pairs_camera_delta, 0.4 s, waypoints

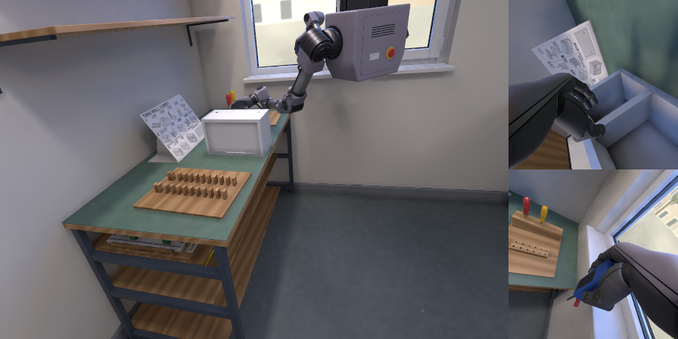R 312 -761 1832, 11 87 48, -75 -24 61, 36, tips 15 23 124, 23 73 126, 5 74 125, -13 74 121, -33 69 109. L -98 -303 1583, -28 68 -67, 90 -5 -43, 39, tips 15 -20 125, 23 -74 125, 5 -74 125, -13 -74 122, -34 -75 109. Base. Camera 1417, -11 -88 -47

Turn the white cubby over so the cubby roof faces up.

R: position x=-1 y=-2 z=+0 rotation rx=+0.1 ry=+0.1 rz=+0.1 grip=-14 thumb thumb_x=+4 thumb_y=+38 thumb_z=-15 index index_x=-2 index_y=-23 index_z=-7 middle middle_x=+0 middle_y=-11 middle_z=-3 ring ring_x=+0 ring_y=-6 ring_z=-1 little little_x=+0 little_y=+1 little_z=+0 | L: position x=+8 y=+45 z=+15 rotation rx=+0.5 ry=+0.4 rz=-0.5 grip=-1 thumb thumb_x=+0 thumb_y=+0 thumb_z=+0 index index_x=+0 index_y=+0 index_z=+0 middle middle_x=+0 middle_y=+0 middle_z=+0 ring ring_x=+0 ring_y=+0 ring_z=+0 little little_x=+0 little_y=+0 little_z=+0 | base forward=+0 left=+0 turn_left=+0.0
